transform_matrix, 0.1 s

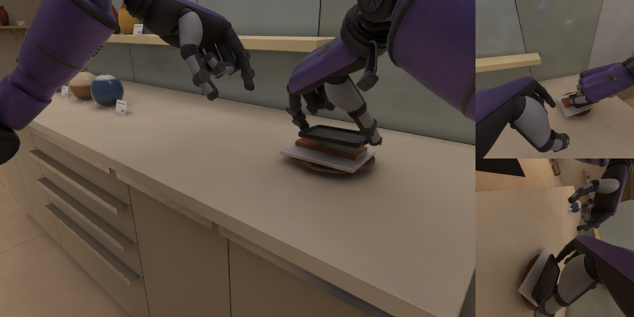R 801 61 101, 54 -2 -84, 0 100 -2, 104, tips 26 -11 218, 26 160 219, 11 79 110, -17 76 97, -39 73 89. L 681 263 197, 0 -55 -84, -100 0 0, 62, tips 26 -21 217, 26 -143 219, 11 -76 130, -17 -71 115, -37 -68 104. Camera 124 -265 334, 68 62 -39, 67 -74 -2
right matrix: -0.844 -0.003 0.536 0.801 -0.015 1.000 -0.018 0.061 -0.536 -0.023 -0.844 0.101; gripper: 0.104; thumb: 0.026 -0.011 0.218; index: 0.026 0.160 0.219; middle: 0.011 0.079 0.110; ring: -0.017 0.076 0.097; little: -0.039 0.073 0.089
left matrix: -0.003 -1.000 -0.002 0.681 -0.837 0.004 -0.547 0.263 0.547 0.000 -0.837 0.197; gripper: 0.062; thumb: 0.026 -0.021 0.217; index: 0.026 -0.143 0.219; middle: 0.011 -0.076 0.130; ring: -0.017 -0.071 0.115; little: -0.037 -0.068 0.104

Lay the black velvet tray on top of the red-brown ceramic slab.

right matrix: -0.828 -0.003 0.560 0.826 -0.003 1.000 0.000 0.081 -0.560 -0.002 -0.828 0.092; gripper: 0.089; thumb: 0.026 0.005 0.222; index: 0.027 0.143 0.221; ring: -0.018 0.076 0.097; little: -0.038 0.073 0.089
left matrix: -0.004 -1.000 -0.004 0.680 -0.836 0.006 -0.549 0.263 0.549 0.001 -0.836 0.197; thumb: 0.027 -0.020 0.218
